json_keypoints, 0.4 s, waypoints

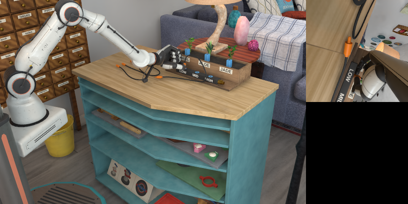R 722 -505 53, 40 -85 -33, 91 42 1, 0, tips 22 49 154, 29 76 156, 9 64 89, -15 61 79, -32 60 72. Camera -820 -1060 738, 78 39 -48, 42 -91 -5
{"arm": {"points": [673.4, -402.2, 92.2, 712.5, -509.0, 52.7, 730.7, -500.6, 52.9], "thumb": [21.6, 48.6, 153.7], "index": [28.8, 75.6, 155.9], "middle": [9.4, 64.3, 89.0], "ring": [-14.8, 61.3, 79.4], "little": [-31.6, 59.9, 71.8]}}

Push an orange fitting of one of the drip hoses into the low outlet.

{"arm": {"points": [672.5, -402.1, 78.2, 711.0, -508.9, 37.9, 729.6, -500.3, 38.0], "thumb": [27.5, 75.6, 139.7], "index": [31.5, 51.5, 139.7], "middle": [9.4, 64.3, 88.8], "ring": [-15.1, 61.4, 79.5], "little": [-30.9, 59.8, 71.2]}}
